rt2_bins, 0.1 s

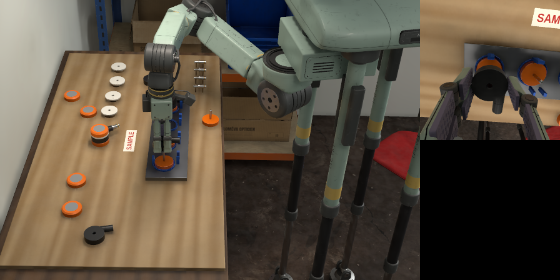R 564 43 911, 1 0 -100, -11 -99 0, 47. Base. Camera 718 1360 1932, -17 -77 -61, -98 19 2

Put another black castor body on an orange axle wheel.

0 128 128 128 128 128 128 163 128 128 128
